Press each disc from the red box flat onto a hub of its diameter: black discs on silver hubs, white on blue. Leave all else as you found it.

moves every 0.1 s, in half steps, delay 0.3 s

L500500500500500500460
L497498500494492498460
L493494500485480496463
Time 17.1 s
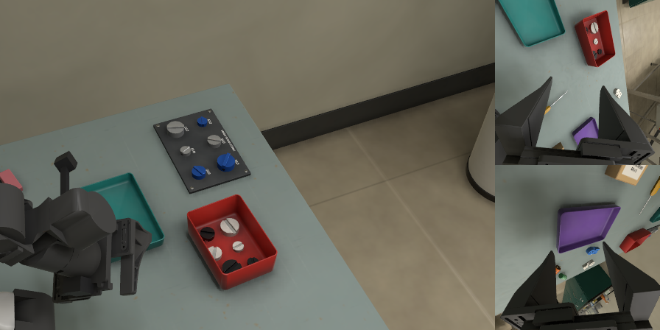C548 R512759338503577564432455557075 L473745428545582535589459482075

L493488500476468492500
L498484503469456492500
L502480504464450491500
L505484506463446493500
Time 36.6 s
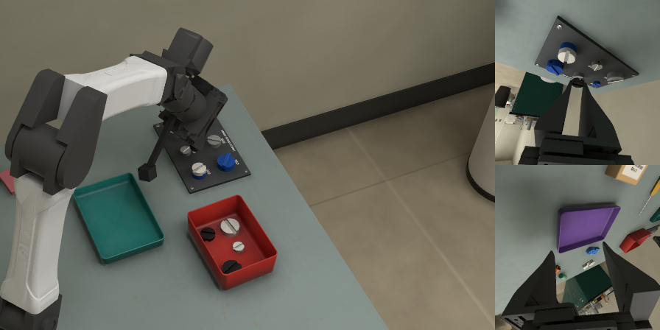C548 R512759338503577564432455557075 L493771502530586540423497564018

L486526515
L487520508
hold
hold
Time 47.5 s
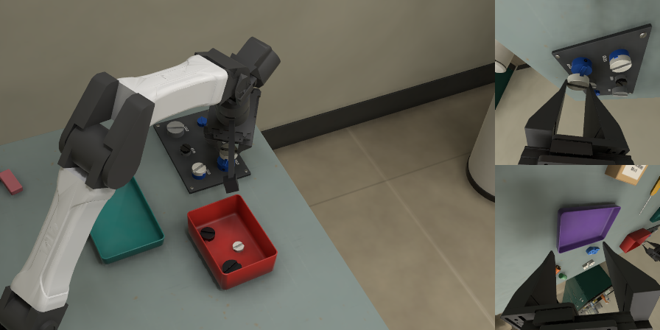C548 R512759338503577564432455557075 L508774500500589546401492515031

L485548486488494509500
L485554484487492508500
L484558481486492509500
L484560478484498511500
L482562474482506514500
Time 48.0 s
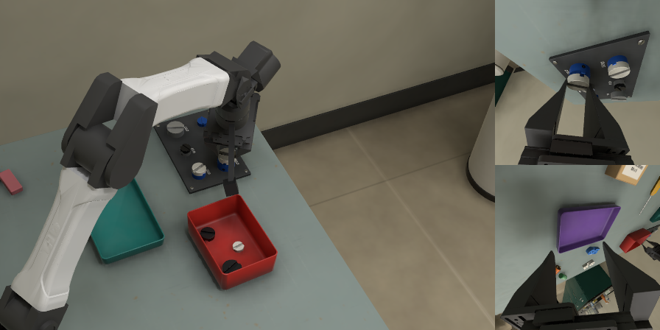C548 R512759338503577564432455557075 L508776500499590545401491514031

L480564473479510514500
L478568469478512516500
L475574464475508517500
L473576463475502517500
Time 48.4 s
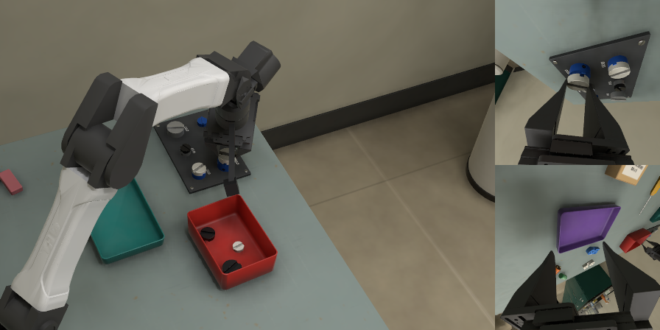C548 R512759338503577564432455557075 L508776500499590544401492514031

L485544476486498509500
L494516491495496504500
L496508495496496502500
hold
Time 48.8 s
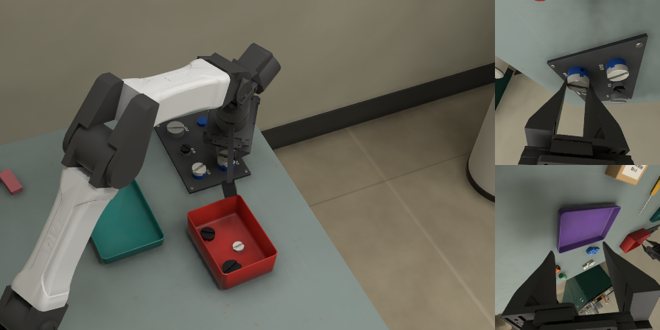C548 R512759338503577564432455557075 L508777499498590544402490516031

hold
L495510494496498502519
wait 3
L498504496499496502500
L508478506509494494500
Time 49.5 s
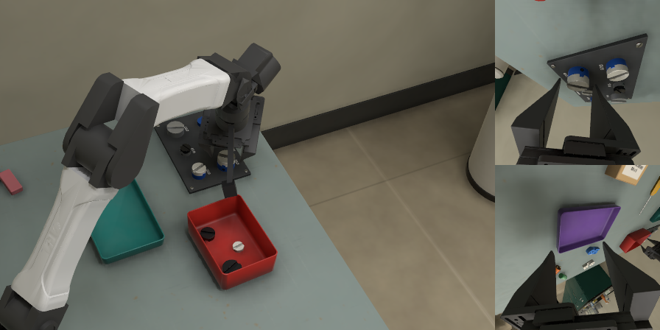C548 R512759338503577564432455557075 L508777499498590544402490516050

L519446514524490488500
L523422500537484480500
L525404473548478479500
L523404435548476479500
L520418406543476482480
L505448386527476490500
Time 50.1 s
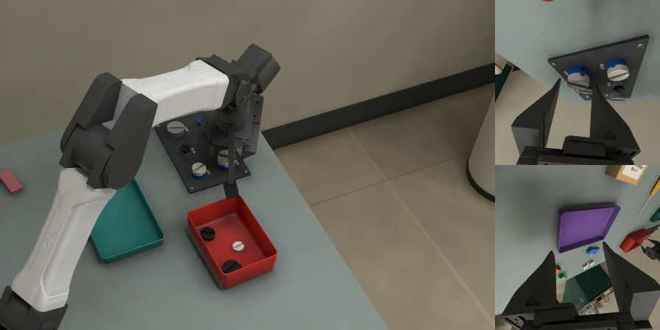C548 R512759338503577564432455557075 L508774497499587549401492511050

L483478372509474502500
L475492367495474506500
L475492359485474506500
L489480360476478499500
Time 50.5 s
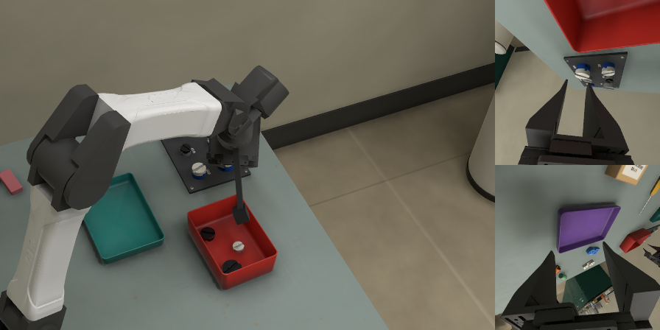C548 R512759338503577564432455557075 L511765480500580560400496505030

L508472372472482494500
L511484398472484494500
L512504424473488500500
L512512454482492501500
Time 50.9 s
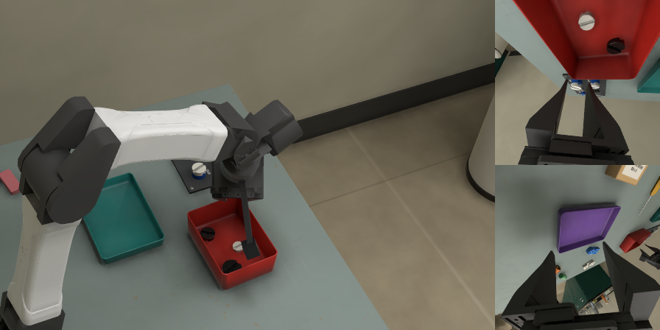C548 R512759338503577564432455557075 L512765462495584554400495499030

L509518474488496503500
L508522483
hold
L508512489493500502500
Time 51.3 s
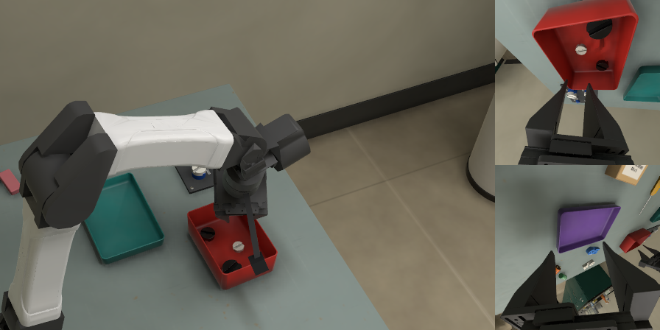C548 R512759338503577564432455557075 L513765455494588547400495495030

hold
hold
L517534490495500496500
L524560491496500492500
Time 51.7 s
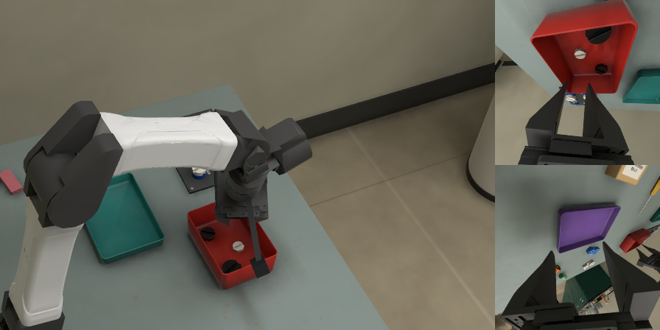C548 R512759338503577564432455557075 L513767455492589546400494495030

L526580492
L521594488
L514590488494500498500
L513572490
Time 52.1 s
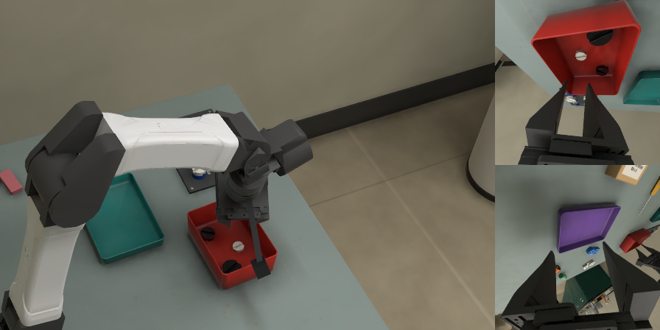C548 R512759338503577564432455557075 L514770455493589546400495495030

L510554490497500498500
L507542488496500499500
L505536486
hold
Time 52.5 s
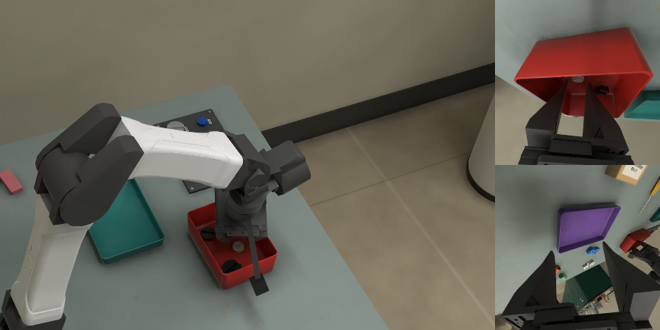C548 R512759338503577564432455557075 L513779454492589545400494495030

hold
hold
L504526488494500501483
hold
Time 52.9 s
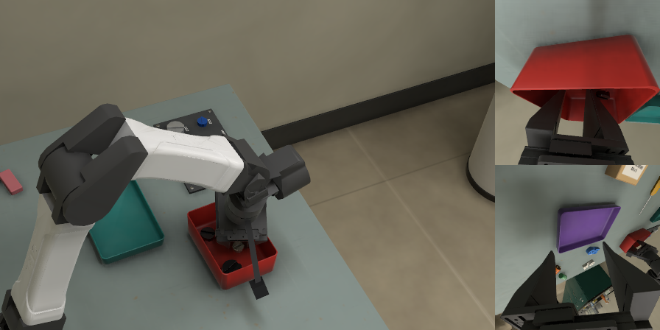C548 R512759338503577564432455557075 L513781454492589544400493495030

hold
L502526487494500501500
hold
L502526487494500501493
L502526487494500501504
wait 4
L500478493497502498500
L498432503502504494500
L496392529510510493500
L492358564523518490500
L500358610535528486500
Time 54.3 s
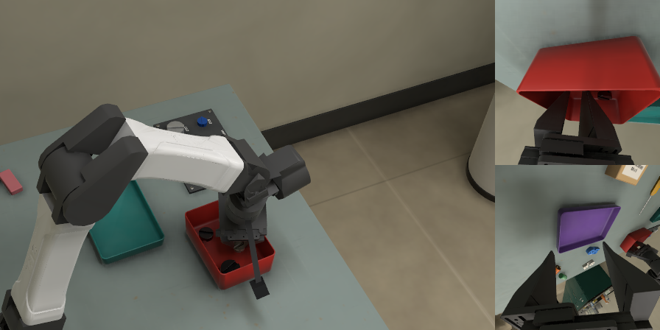C548 R512759338503577564432455557075 L513781454492589545400494495018

L499388646541532485500
L497442662534536491500
L503486667526540495500
L503506660516542495500
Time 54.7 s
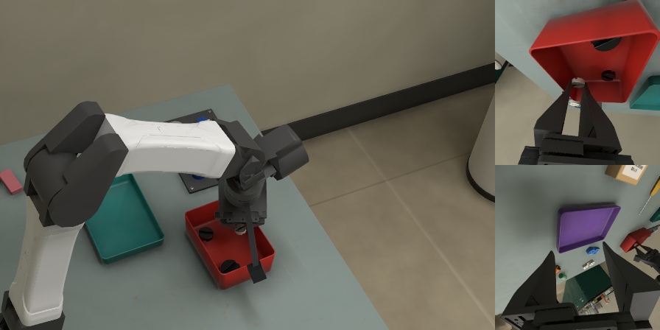C548 R512759338503577564432455557075 L513767461500586551400499501018

L499524649507544498500
L484536632493542502500
L469540619482540507500
L464538613477536508500
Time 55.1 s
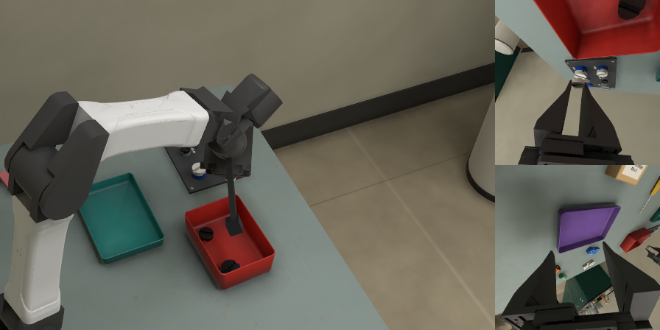C548 R512759338503577564432455557075 L508764483507580560401499512018

L461538606472534507500
L458544591468530509500
L458546576466526509500
L463546563467522511500
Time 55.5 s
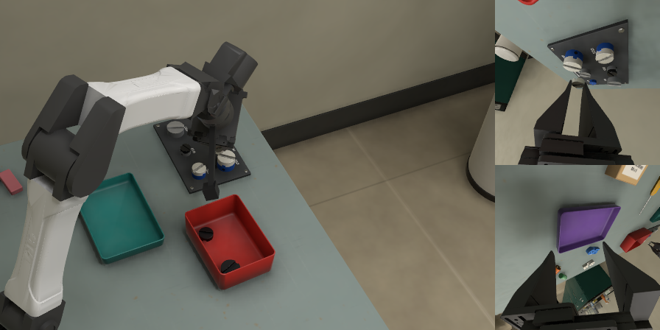C548 R512759338503577564432455557075 L503768502512583555403498524018

L472544551
L479542539480512507500
L484540528484506505500
L490538517488504503500
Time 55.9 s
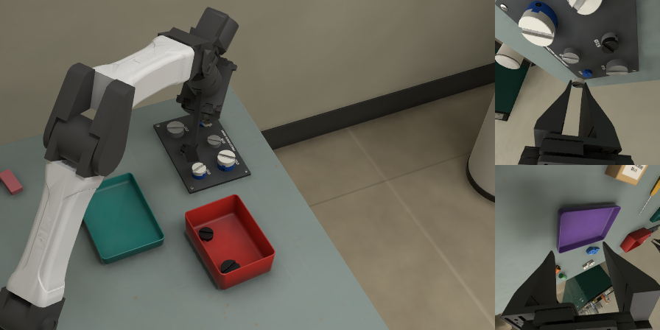C548 R512759338503577564432455557075 L498771519514587547405498532018

L494534511
L495528504492502501500
hold
hold
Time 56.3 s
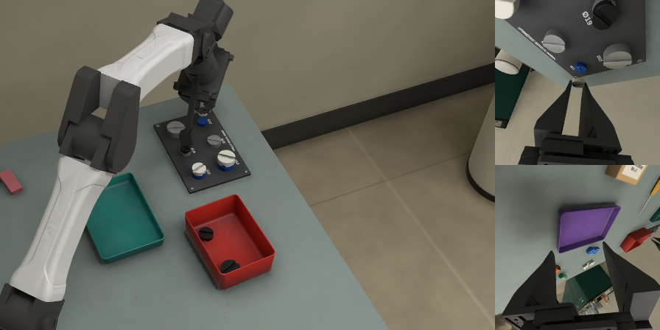C548 R512759338503577564432455557075 L497774526513589545406497534018

hold
L494530485488506503500
L494542478485510506500
L493548475482512507500
L495550476
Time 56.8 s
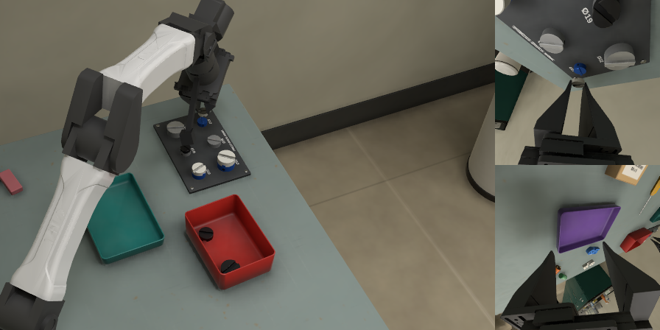C548 R512759338503577564432455557075 L497775526513589544406497534018

L494552478484508505500
L497550480
L510546487488506499500
L519548492491508496500
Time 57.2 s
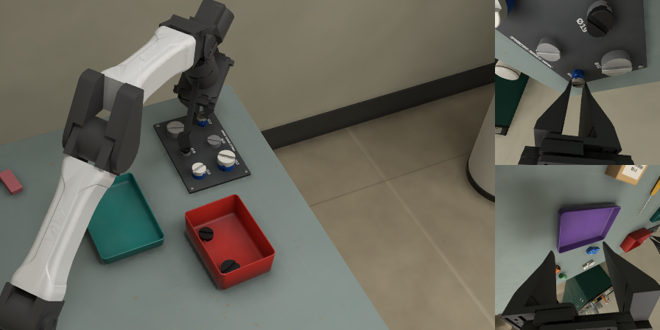C548 R512759338503577564432455557075 L496778525512590541407496536018

L523552492490512493500
L520552490489512494500
L511556486487504498500
L502562481484494501500
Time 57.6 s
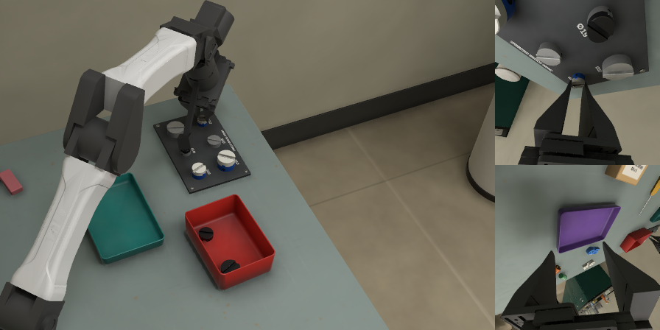C548 R512759338503577564432455557075 L497779525513591540407497537018

L492566477482490504500
L481574471480488507500
L476584462474492511500
L473590455472498514500
L481560471482502511500
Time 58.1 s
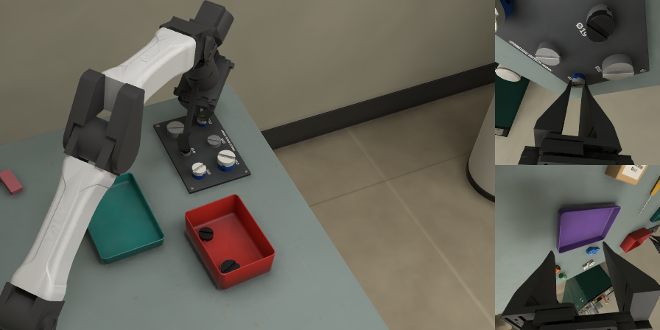C548 R512759338503577564432455557075 L497779525513591540407497537018

L490528487491502506500
L492520491494502505500
L493518492
hold
hold
L492520491494502505523
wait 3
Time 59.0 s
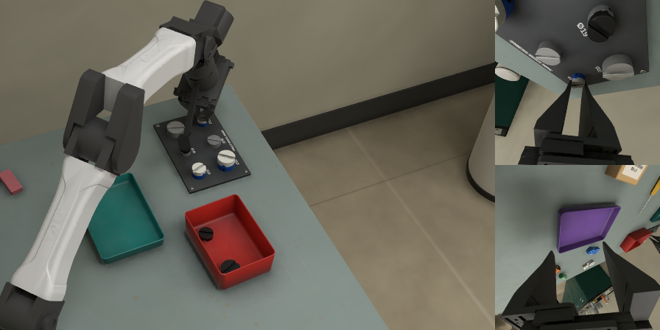C548 R512759338503577564432455557075 L497779525513591540407497536033

L495514494496500502500
L500480507508496499500
L508442523520490493500
L515416524531482488500
L518394519541472485500
L518382499546462485500
L518388476546452485491
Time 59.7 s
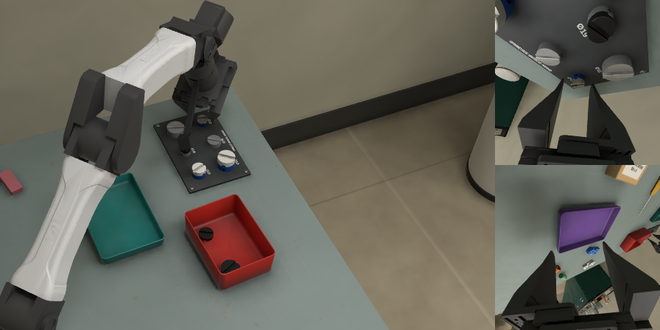C548 R512759338503577564432455557075 L497779525512590541407497536041

L515410446542446487500
L506438422534440491500
L492464400525436496500
L481476384518434503500
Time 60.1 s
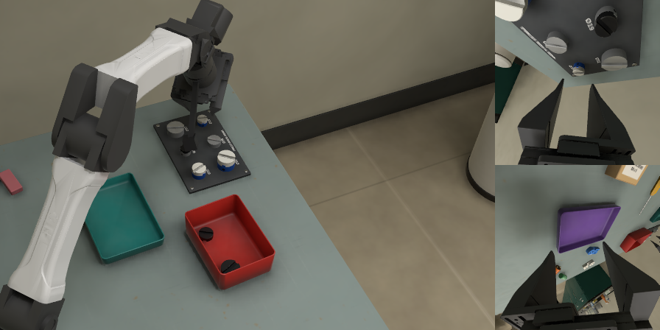C548 R512759338503577564432455557075 L497769521509584553403496522032

L474478374512432507500
L469476365508430509500
L464474354503430510500
L464474351497430508500
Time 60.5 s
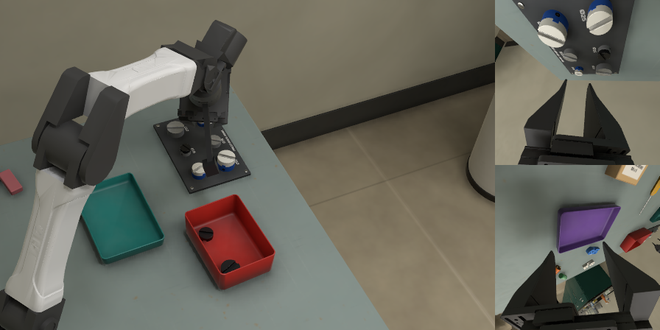C548 R512759338503577564432455557075 L498767504495580559400495499032

L474466361496432502500
L484460374494436495500
L494462381489440492500
L505466386485446486500
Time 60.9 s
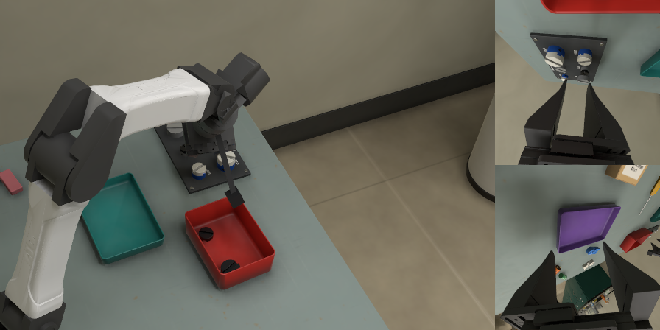C548 R512759338503577564432455557075 L498765485479580556404493473032

L506472398485454486500
L503486405484460488500
L496500418482468494500
L489514434483476500500
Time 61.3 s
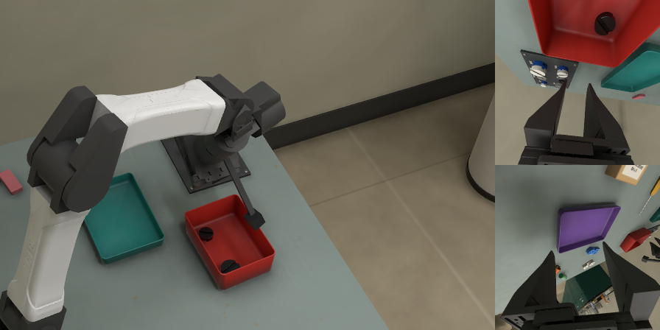C548 R512759338503577564432455557075 L498764470467584544413492452032

L487526450484484505500
L485536464484490511500
hold
L490530477487498510500
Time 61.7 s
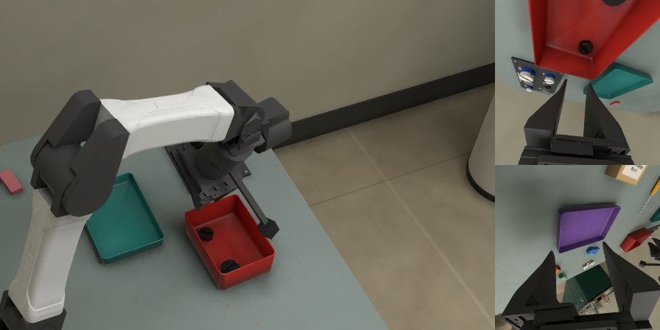C548 R512759338503577564432455557075 L499764461464587535420490441032

hold
hold
L512542487494498498500
L529564494499498492500
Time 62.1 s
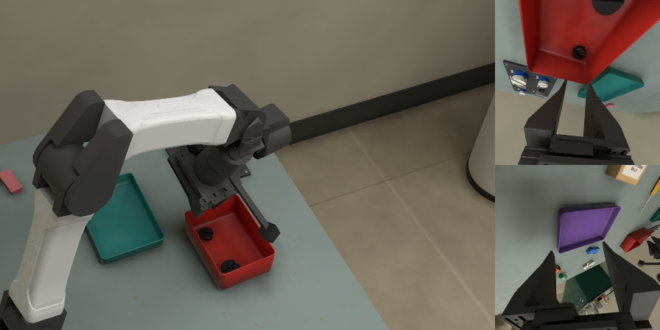C548 R512759338503577564432455557075 L498766459462587532421487440032

L532584494
L529592494
L522584494
L513568492496498495500
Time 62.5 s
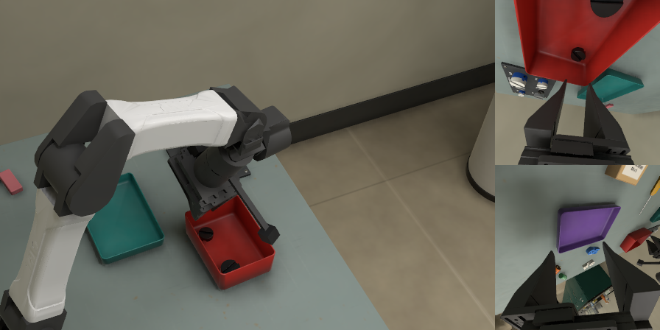C548 R512759338503577564432455557075 L498769459462587531421487440032

L507554490497498498500
L506542489496498499500
L504536488
hold
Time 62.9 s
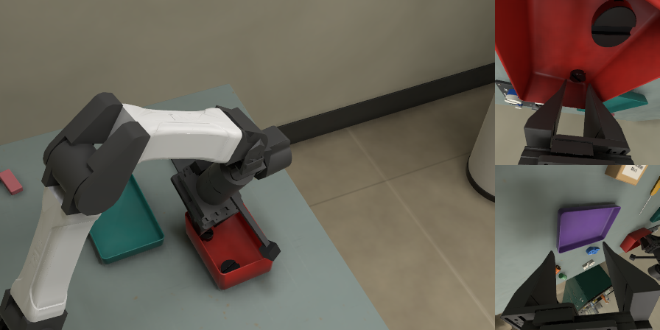C548 R512759338503577564432455557075 L499778458463587531421488440032

hold
hold
L506524489496498499487
hold
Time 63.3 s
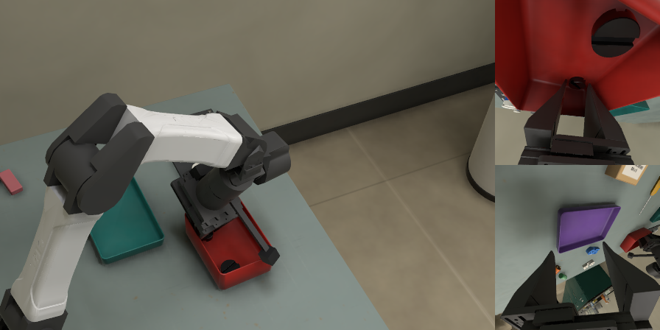C548 R512759338503577564432455557075 L499780458463587531421488440032

L504524488
hold
hold
L504524488496498499493
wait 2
L496484489498502496504
L490444493502504491500
L493406510511508486500
L501370533522516481500
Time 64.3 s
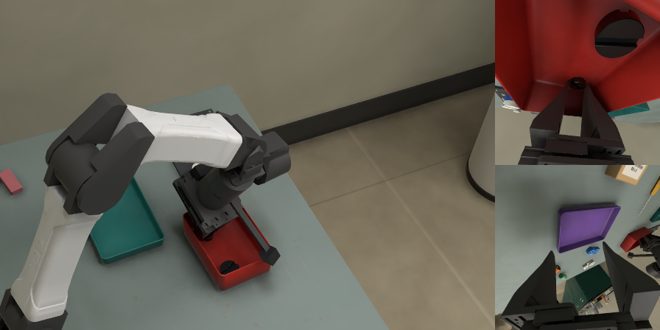C548 R512759338503577564432455557075 L499780458463587531421488440024

L512364551528526479500
L521378568532534481500
L517408575529544491500
L514438575526552499500
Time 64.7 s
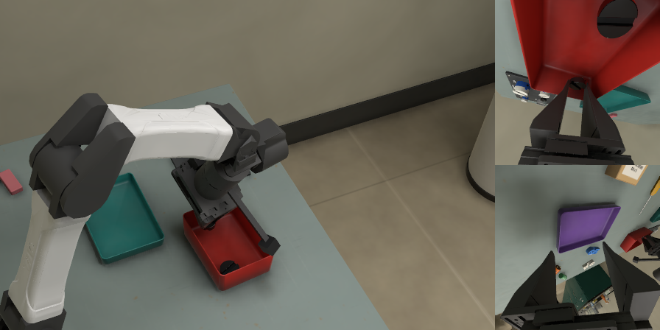C548 R512759338503577564432455557075 L500768460471588538418498443024

L516460572522558501500
L520472570518562499500
L521476568518564499500
L518484566517564500500
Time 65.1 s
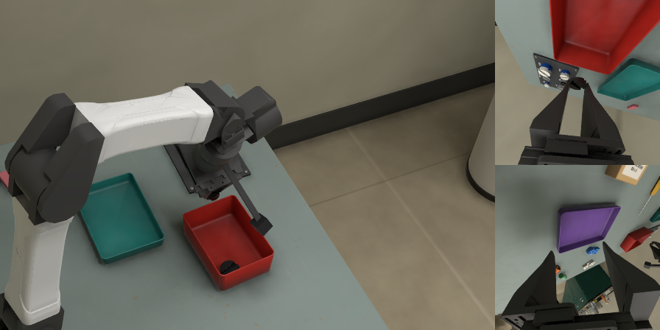C548 R512759338503577564432455557075 L501760468482585549409504459024

L519502564513566502500
L519518564509568504500
L517526565506570505500
L518530566505570506500
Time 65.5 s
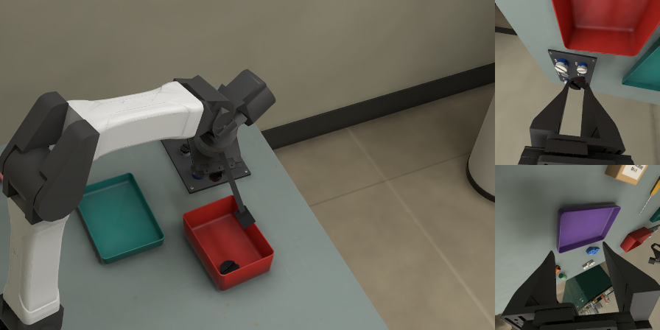C548 R512759338503577564432455557075 L502760476493582557401503484024

L524524572506570505500
L528518576506572502500
L525520573503570502500
L520518570500570503500
